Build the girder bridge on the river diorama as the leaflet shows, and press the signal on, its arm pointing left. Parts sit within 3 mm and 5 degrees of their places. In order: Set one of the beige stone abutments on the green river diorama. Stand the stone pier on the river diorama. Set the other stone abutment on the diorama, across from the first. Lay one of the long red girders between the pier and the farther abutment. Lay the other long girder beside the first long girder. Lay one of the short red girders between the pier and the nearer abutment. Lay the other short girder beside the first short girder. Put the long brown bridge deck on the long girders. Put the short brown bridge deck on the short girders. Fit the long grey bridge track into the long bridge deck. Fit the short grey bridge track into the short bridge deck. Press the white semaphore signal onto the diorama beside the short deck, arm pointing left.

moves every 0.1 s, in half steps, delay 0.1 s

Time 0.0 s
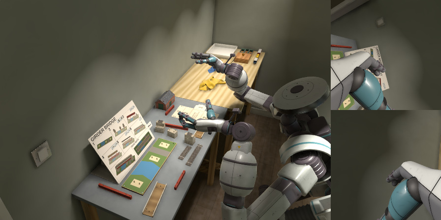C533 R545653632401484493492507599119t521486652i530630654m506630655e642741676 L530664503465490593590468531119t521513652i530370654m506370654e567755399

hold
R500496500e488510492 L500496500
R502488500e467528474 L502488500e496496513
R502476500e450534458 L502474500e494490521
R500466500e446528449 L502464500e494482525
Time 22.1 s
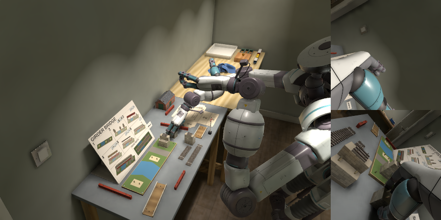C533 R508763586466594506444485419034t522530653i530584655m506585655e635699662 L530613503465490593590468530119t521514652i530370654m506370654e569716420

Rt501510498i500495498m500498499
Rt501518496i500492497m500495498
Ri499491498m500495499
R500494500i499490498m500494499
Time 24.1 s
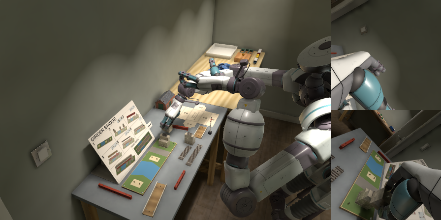C533 R498736566466594504450485415031t521531653i529583654m505584654e620689655 L530613503465490593590468530119t521514652i530370654m506370654e569715420

R450512393500490502500e427510424
R451524397500490502500e433516421
R452534401500490502500e441520419
R458550412500492502500e452528423
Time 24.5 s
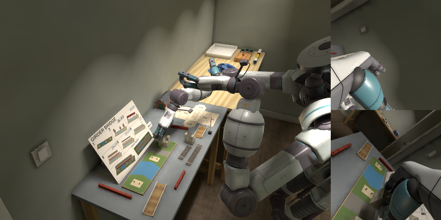C533 R488739545466594502456486411031t521531653i529583654m505584654e605691639 L530613503465490593590468530119t521514652i530370654m506370654e569715420

R464558427500494502500e463530431
R477560449500496502500e477532449
R486554468498496502500e488528468
R494542487
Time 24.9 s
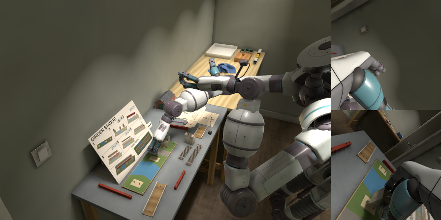C533 R481750531466594501460486410031t521531653i529583654m505584654e596696625 L530613503465490593590468530119t521514652i530370654m506370654e569715420

R497530496
R500516500
hold
hold
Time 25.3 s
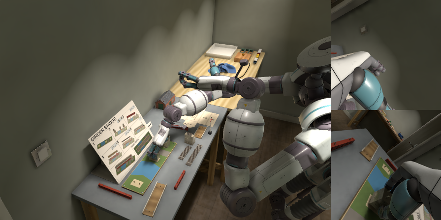C533 R480756530465594500460485409031t521531653i529583654m505584654e596700623 L530613503465490593590468530119t521514652i530370654m506370654e569716420

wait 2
R500504500
R500508498502500500500
R500512498
R500510498500500500500
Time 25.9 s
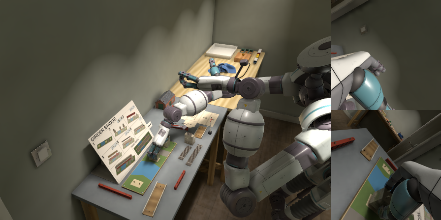C533 R480757530465594501460486409031t521531653i529583654m505584654e596700622 L530613503465490593590468530119t521514652i530370654m506370654e569716420

R502514502
R502518500
R500514500
hold
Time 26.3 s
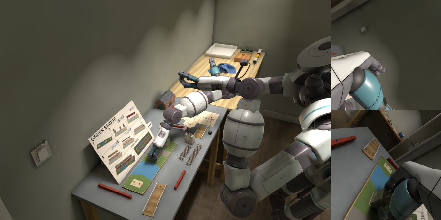C533 R480759530465594501460486409031t521531653i529582654m505584654e596702622 L530613503465490593590468530119t521514652i530370654m506370654e569716420

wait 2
Rt501512497i500493498m500496498
R500502500t500504499i500498499m500499499
Rt500499500i500501500m500501500
R500500500
Rt500499500i500501500m500501500
R500498500i500501500m500501500
Rt500497500i500503500m500503500
Rt500493500i500507500m500507500
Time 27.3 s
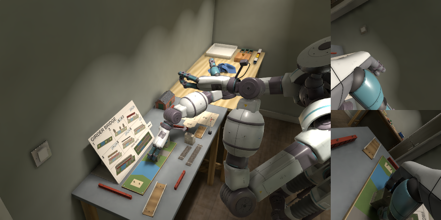C533 R480760530465594501460486409036t521529653i529585654m505586654e596702622 L530613503465490593590468530119t521514652i530370654m506370654e569716420

R500500500i500507500
Rt500496500
hold
R500496500t501500500
R500488500
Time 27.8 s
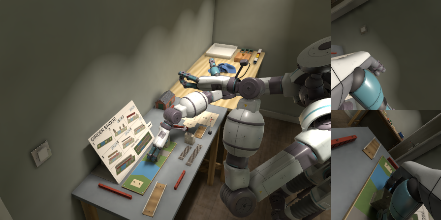C533 R480760530465594501460486409049t521523653i529592654m505592654e596702622 L530613503465490593590468530119t521514652i530370654m506370654e569716420

R502476502
R505464505t500501500
R517450513498500500500e509474529
R533434525494502503500e524472553
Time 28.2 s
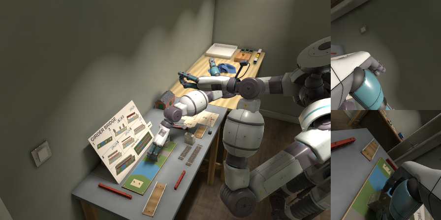C533 R481755530465594501460486409049t522523653i529592654m505592654e597700623 L530613503465490593590468530119t521514652i530370654m506370654e569716420

R555432543493502505500e545476577
R575442555491502508500
R587456565493504505500
R594470568494504503500
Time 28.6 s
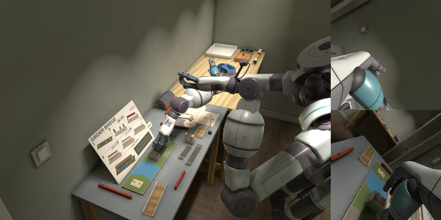C533 R491743537461592497460480411048t521524653i529592654m505592654e605696637 L530613503465490593590468530119t521514652i530370654m506370654e569716420

R594482568498506498500
R594492568499506494500e581486577
R594500568498506490500e582484570
R594506570494504489500e590488569
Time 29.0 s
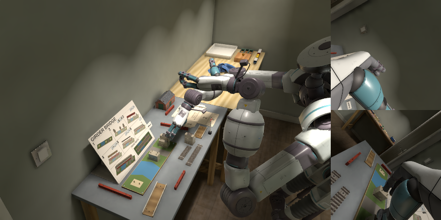C533 R510738551461592497456478413048t521524653i529592654m505592654e622695655 L530613503465490593590468530119t521514652i530370654m506370654e569716420

R592514569492502491500e595494562
R585518568491502494500e596496556
R571520554493502495500
R552524539495500495500
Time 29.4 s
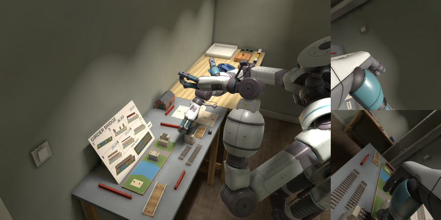C533 R528739564465593493453476415048t521524653i529592654m505592654e641693667 L531612503465490593590468530119t521514652i530370654m506370654e569716420

R528516519
R510510508
hold
hold
